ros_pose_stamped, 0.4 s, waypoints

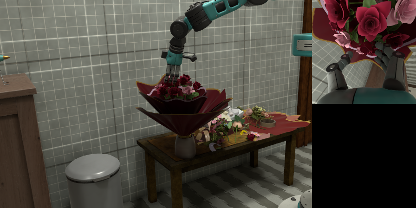R 399 603 388, 44 2 -90, -82 41 -40, 50, tips 0 -33 122, 19 31 123, 0 32 123, -19 31 123. Camera -714 1235 604, 86 -43 -25, -46 -89 -6
pose: {position: {x: 0.3988, y: 0.6034, z: 0.3879}, orientation: {x: -0.529, y: 0.817, z: -0.116, w: 0.197}}
gripper: {position: 0.0496}
thumb: {thumb_x: 0.0000, thumb_y: -0.0327, thumb_z: 0.1217}
index: {index_x: 0.0193, index_y: 0.0314, index_z: 0.1228}
middle: {middle_x: 0.0000, middle_y: 0.0318, middle_z: 0.1231}
ring: {ring_x: -0.0193, ring_y: 0.0313, ring_z: 0.1232}

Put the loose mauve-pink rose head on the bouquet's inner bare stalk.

pose: {position: {x: 0.4015, y: 0.6046, z: 0.3983}, orientation: {x: -0.537, y: 0.823, z: -0.072, w: 0.171}}
gripper: {position: 0.0494}
index: {index_x: 0.0193, index_y: 0.0309, index_z: 0.1228}
middle: {middle_x: 0.0000, middle_y: 0.0321, middle_z: 0.1232}
ring: {ring_x: -0.0193, ring_y: 0.0311, ring_z: 0.1232}
